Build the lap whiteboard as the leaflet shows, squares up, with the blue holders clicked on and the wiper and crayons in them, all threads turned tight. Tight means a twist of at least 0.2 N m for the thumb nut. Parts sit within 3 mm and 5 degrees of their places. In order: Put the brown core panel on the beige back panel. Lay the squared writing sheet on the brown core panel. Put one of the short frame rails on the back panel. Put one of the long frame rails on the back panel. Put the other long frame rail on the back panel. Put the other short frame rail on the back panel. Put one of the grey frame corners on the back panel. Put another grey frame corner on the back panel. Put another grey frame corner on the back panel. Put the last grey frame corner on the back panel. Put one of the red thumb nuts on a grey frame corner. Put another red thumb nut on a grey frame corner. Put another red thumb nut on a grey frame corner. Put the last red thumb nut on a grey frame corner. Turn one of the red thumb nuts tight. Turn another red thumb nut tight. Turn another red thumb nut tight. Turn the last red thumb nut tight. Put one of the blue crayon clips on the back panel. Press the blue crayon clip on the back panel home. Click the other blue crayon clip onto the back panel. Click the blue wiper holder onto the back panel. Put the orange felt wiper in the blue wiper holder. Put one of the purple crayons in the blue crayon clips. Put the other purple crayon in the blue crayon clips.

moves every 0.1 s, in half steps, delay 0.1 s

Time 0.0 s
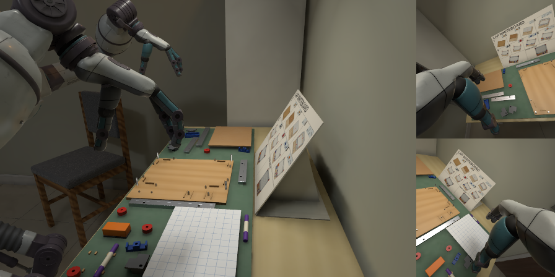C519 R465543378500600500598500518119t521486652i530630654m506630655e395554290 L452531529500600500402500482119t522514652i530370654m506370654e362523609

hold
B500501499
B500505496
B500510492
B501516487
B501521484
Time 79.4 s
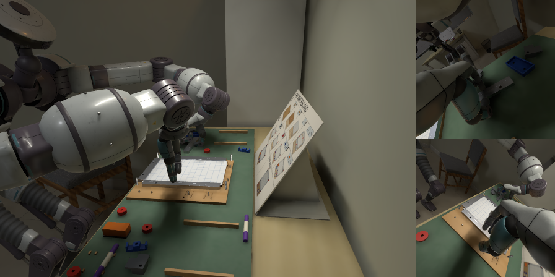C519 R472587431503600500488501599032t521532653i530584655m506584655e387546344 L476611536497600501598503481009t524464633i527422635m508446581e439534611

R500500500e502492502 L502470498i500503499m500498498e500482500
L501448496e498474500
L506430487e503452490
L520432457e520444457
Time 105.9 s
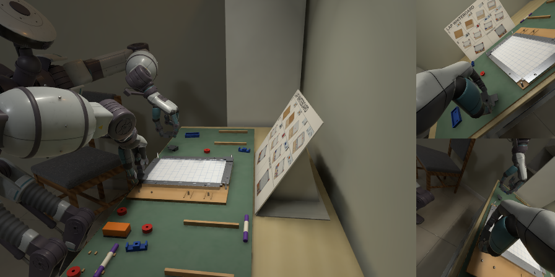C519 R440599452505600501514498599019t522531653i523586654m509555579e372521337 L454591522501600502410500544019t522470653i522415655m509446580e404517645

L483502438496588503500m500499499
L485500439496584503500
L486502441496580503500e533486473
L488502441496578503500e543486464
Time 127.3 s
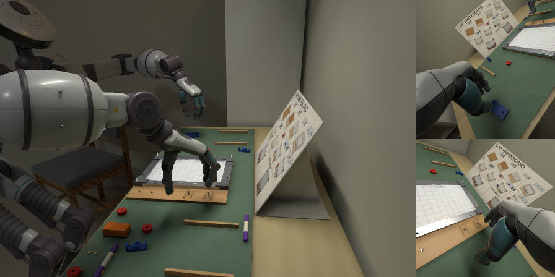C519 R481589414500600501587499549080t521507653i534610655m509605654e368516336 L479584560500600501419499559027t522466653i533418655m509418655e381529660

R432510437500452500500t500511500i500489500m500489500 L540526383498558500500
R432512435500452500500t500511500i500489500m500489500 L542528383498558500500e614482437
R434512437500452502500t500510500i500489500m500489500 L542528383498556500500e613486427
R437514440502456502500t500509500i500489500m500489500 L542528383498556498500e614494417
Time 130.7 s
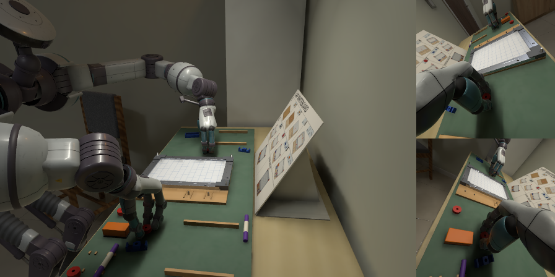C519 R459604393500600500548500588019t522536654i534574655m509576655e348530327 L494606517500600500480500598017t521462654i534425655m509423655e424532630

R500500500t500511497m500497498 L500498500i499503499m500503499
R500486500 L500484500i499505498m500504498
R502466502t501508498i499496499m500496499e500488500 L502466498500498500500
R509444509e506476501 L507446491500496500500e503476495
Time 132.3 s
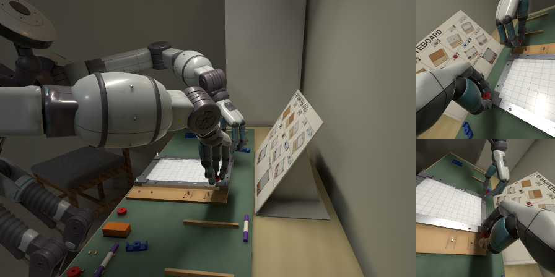C519 R506591435499600500548500588017t521538653i533575654m509576655e400520356 L517594490499600500434499575015t521460653i534424655m509425654e441517604

R525510523e523506521
R511506507e507502507
R505504503e503498504 Lt503493499m500501500
hold
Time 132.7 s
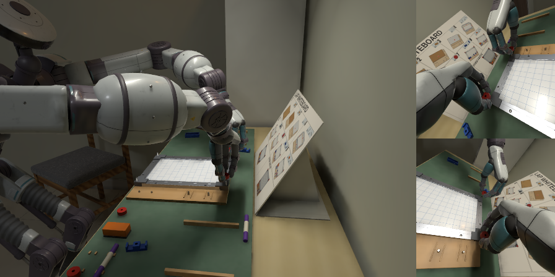C519 R510592437500600500548500588017t521538653i533575654m509576655e404521359 L517594489500600500433500575015t521460653i534424655m509425654e441516604

Lt503494499
R502502500 Lt502495499i499505499
hold
hold
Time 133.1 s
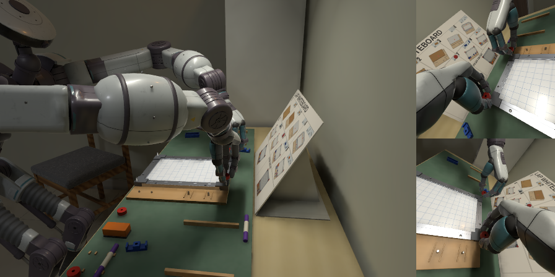C519 R510593438501600500548500588017t521538653i533575654m509576655e404521359 L517594489500600500433500575015t522460653i534424655m509425654e441516604

Lm500500501
L500502500
R498504502500500498500 L498506502
R498510502497500496500 L496510503498500502500
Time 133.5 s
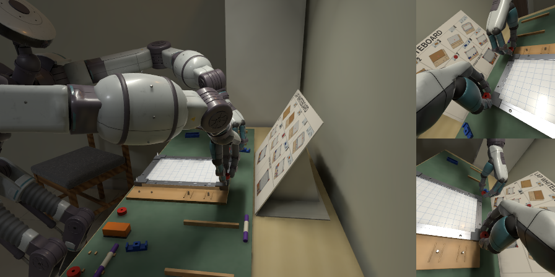C519 R510593438501600500548499588017t521538653i533575654m509576655e404521359 L517595489500600500433500575015t522460653i534424655m509424655e441517604

R498520502 L498520502
R500526502 L500526502
R500522500 L500522500
hold
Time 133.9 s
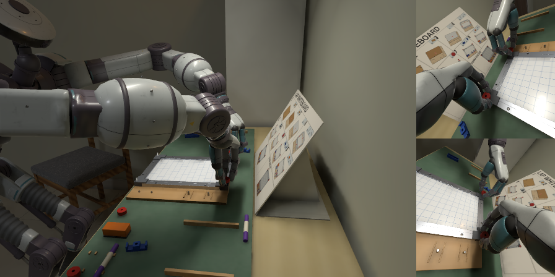C519 R510597438502600499548500588017t521538653i533575654m509576655e404523359 L517599490499600500433500575016t522460653i534424655m509423655e441519604

Lt501494498m500503498
Lt501493498
Rt502506499i500497499 Lt501495499i499504499
Rt501502500i500499500m500499500 Lt500498500i500502500m500501500
Rt500499500i500501500m500501500 Lt500501500i500499500m500500501
Lm500499501
Rt500499500i500501500m500501500 Lt500501500i500499500m500499500
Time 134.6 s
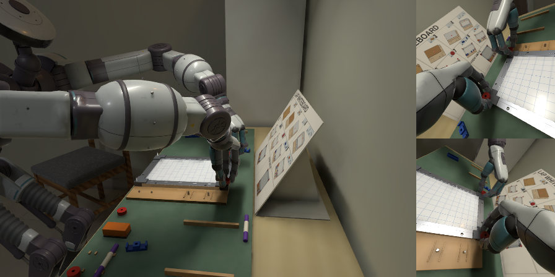C519 R510597438502600499548500588020t521537653i534577655m509578655e404523359 L517599490499600500433500575018t522461653i534423655m509422655e441519604

Rt500499500i500501500m500501500 Lt500501500i500499500m500498500
Rt500497500i500503500m500503500 Lt500503500i500497500m500496500
Rt500496500i500504500m500504500 Lt500505500i499494499m500493499
R500496500t500498500m500504500 L500498500i499495499
R500482500 L500484500i499498500m500498499
R498466500500498500500i500501500 L500464500m500501500
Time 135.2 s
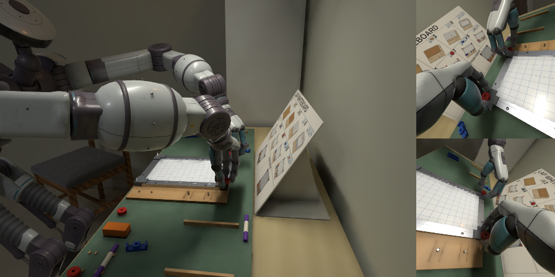C519 R510597438502600499548500588027t521534653i534581655m509582655e404522359 L517599490499600500434500575029t522466653i534417654m509416654e441519605

R481450495500490500500e486480490 L500440502i500501500m500502500e493472505
R460442486500478500500e475480479 L495426509e488468512
R425458472500458500500e461502465 L479428535e473466534
R398478462502442502500m500499500e453518456 L463438564
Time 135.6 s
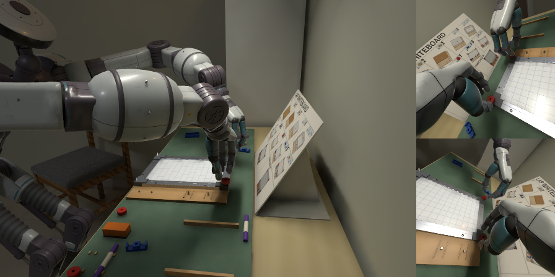C519 R505587436503600499539500592028t521534653i534581655m509582655e399520355 L516587491499600499434500575028t522466653i533418654m509418654e438513608

R381498456501434504500e447526453 L450464588
R379498457501432504500e450522459 L441488599
R379502457501432504500e457518466 L438502604
R379502457499432506500e455512468 L438502604
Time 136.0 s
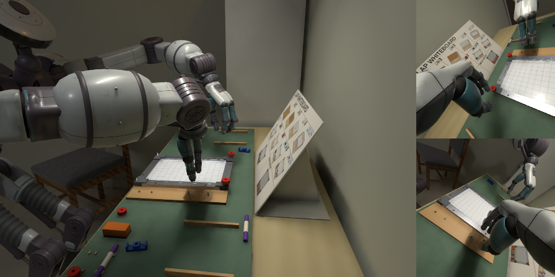C519 R481586428504600500494500600027t521534653i534581655m509582655e388524345 L506580509500600499433501575028t522466653i534418654m509418654e424512626

R379502457499432506500e458510472 L438504604
R381500456499430506500e458504474 L440500601
R379504457499430506500e458502476 L444506593502500502500
R383512458499434504500 L455508579
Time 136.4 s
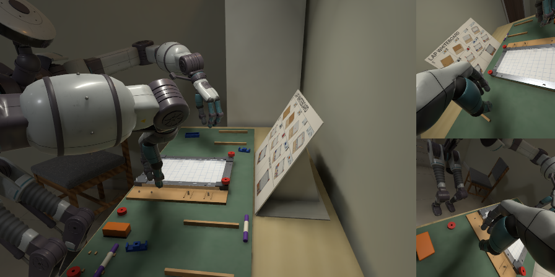C519 R456586419503600501448501586027t521534653i534581655m509581655e378526339 L493580529500600499433501575028t522466653i534418654m509418654e407517643

R408532467499448504500 L471508553
R436560475497464505500 L482516529
R470558488497482505500 L493512511
R489542495499494504500e502508500
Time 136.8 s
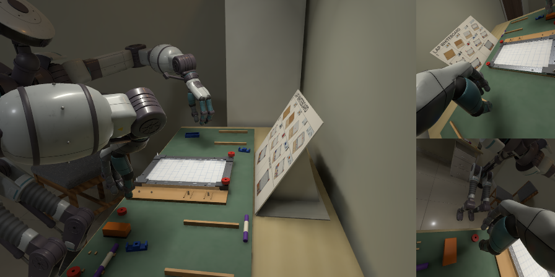C519 R439594413502600500423502564027t521534653i534581655m509581655e372530336 L488582539500600500433500575028t522466653i534418654m509418654e400519649

R498520500
R500508500
R500500500
hold
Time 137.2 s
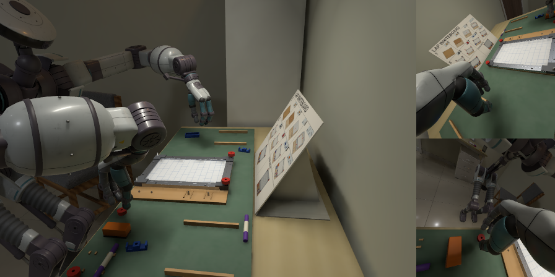C519 R438598413501600500423501563027t521534653i534581655m509581655e373530336 L488582539500600500433500575028t522466653i534418654m509418654e400520649

hold
hold
R500516500500498500500
R502532500
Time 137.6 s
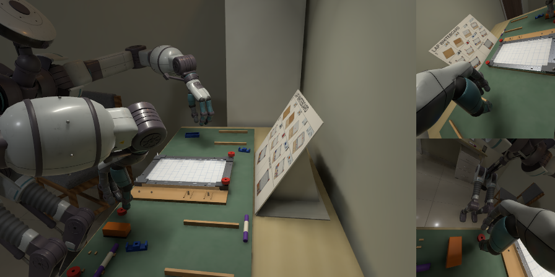C519 R438599413501600500422500563027t521534653i534581655m509581655e373530336 L488582539499600500433500575028t522466653i534418654m509418654e401520649

R502536500
R502526500
R500514500
hold
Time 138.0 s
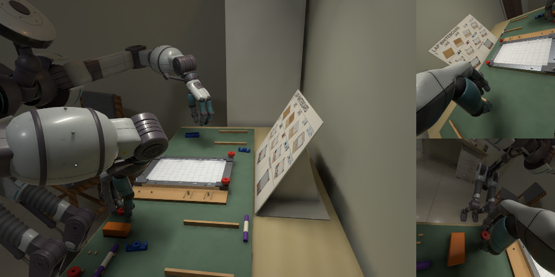C519 R438604413500600500422500563027t521534653i534581655m509581655e374533337 L488582539499600500433499575028t522466653i534418654m509418654e401520649

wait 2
Rt500502500i500498500m500497500
Rt500506500i500495500m500494500
hold
Rt500506500i500495500m500494500
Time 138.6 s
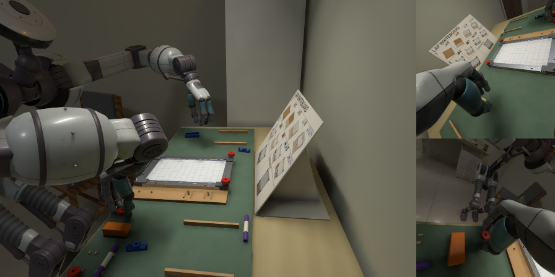C519 R438604413501600500422501563022t521535654i534578655m509578655e374533337 L488582539499600500433500575028t522466653i534418654m509418654e401520649

Rt500507500i500495500m500494500
Rt500502499i500495500m500499499
Rt500505499i500499500m500498499
Rt501509497i499498499m500497498
